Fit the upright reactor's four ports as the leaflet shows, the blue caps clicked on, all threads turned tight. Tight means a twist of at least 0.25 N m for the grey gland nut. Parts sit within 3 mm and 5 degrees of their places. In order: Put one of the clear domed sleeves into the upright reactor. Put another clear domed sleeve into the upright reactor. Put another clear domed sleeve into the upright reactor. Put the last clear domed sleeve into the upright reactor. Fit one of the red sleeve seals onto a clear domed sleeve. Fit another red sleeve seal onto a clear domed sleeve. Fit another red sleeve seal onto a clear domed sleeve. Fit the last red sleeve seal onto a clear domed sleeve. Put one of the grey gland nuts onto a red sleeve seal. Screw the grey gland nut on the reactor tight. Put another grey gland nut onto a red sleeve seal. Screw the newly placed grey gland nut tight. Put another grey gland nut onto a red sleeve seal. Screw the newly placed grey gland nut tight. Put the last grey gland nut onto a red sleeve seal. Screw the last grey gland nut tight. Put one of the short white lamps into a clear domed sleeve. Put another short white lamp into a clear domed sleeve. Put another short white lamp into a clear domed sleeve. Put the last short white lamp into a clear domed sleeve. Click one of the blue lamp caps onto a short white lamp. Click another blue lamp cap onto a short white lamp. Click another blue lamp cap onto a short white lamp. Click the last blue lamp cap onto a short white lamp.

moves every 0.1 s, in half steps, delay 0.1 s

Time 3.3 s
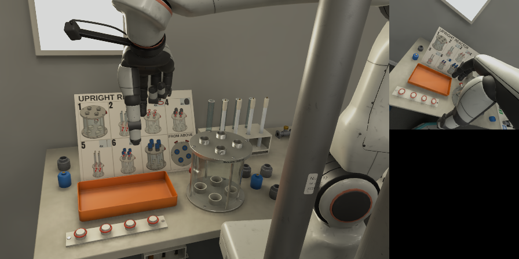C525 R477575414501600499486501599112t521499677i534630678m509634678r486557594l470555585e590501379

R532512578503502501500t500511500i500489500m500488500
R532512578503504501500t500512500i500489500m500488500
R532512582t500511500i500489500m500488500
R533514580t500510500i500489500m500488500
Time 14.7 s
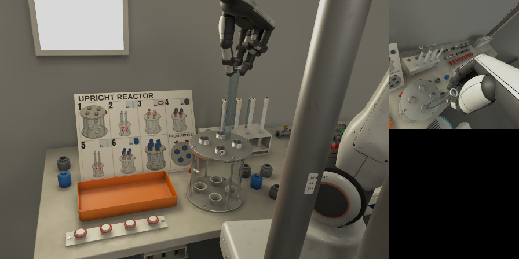C525 R532553457500600500569500572013t521550676i533583678m508585678r485561580l469559573e594503367

R488528504
R489536501
R496536500
R498534501
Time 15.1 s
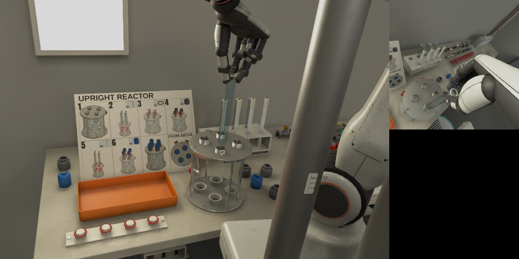C525 R530560458500600500570500572013t521550676i533583678m508585678r485561580l469559573e593502368

R500528500
R502516499
hold
hold
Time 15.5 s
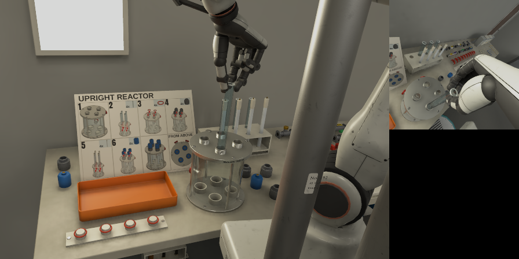C525 R530565458500600500569500572013t521550676i533583678m508585678r485561580l469559573e593502368

R502516499
R500538500
R496556497
R496566497
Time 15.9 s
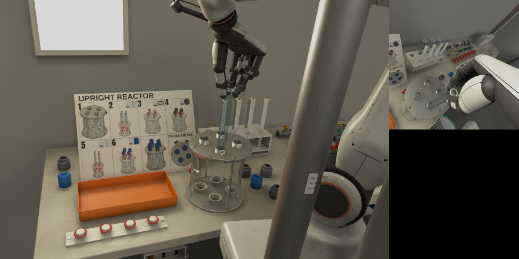C525 R530570458500600500569500572013t521550676i533583678m508585678r485561580l469559573e593502368

R496570497
R496570497
R496576497
R499584498
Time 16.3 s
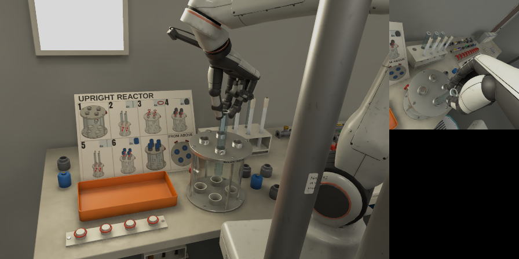C525 R528587457500600500569500572013t521549676i533583678m508585678r485561580l469559573e592502370

R502578499
R502564499
R501546497
R499532498
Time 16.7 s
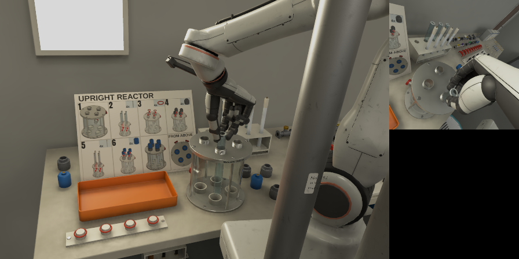C525 R529604457500600500570499572013t521550676i533583678m508585678r485561580l469559573e587501374

R500526500
R499522498
R499512498
hold
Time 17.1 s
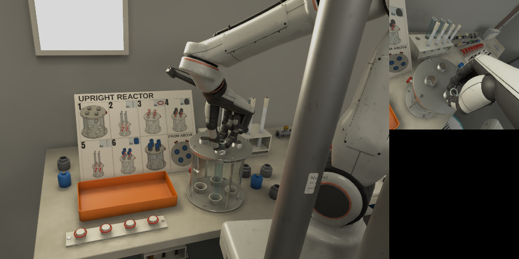C525 R529608457500600501570499572013t521550676i533583678m508585678r485561580l469559573e585501375

hold
R499502498t501514496i499493498m500492497
R499500498498498501500t500499500i500499500m500499500
R499498498498496501500i500501500m500501500
Rt500499500i500501500m500501500
Rt500498500i499502500m500502500
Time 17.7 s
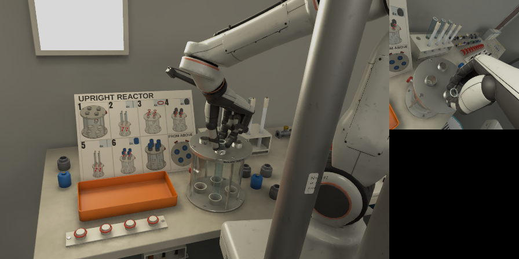C525 R529608457500600500568500573017t521548676i534586679m508587678r485561580l469559573e586501374

Rt500497500m500502500
Rt500495500i499505499m500505500r500497504l501498503
Rm501505500r501496505l500498504
Ri500504499m501505500r500498509l501497508
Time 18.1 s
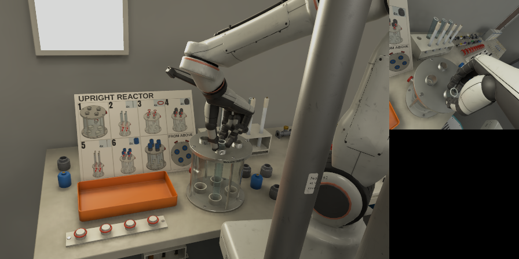C525 R528608457500600500568500573023t521545676i533588678m508590678r485560581l469559573e586501374

Rt501499500i501501500m501504500r500499506l501499505
R501496502t501496500i501503500m501505500
R503480505500498500500t501494500i500504500m500503500r500500503l501500502
R507462514t500495500m500500501r500500503l500500502
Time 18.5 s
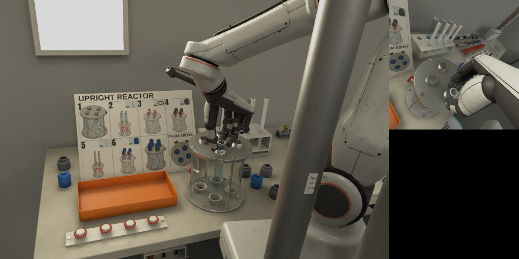C525 R528607457500600500568500573033t521541676i534593678m509597677r486557589l469556580e586501374

R520458539m500499500r500500503l500500502
R528466566500498500500r500500503l500500502
R536478585
R540486594502498499500l501499502
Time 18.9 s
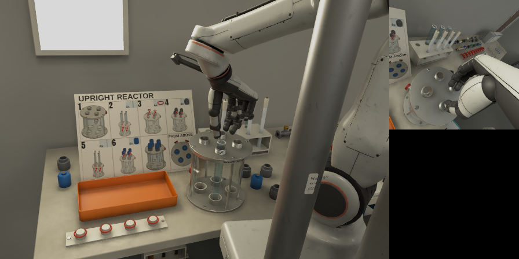C525 R532600465500600499567501574037t521537676i533596678m509596678r486557592l469556583e586501373

R539488597502498499500
R540488598502498499500
R542488598504498500500
R541488596504498500500
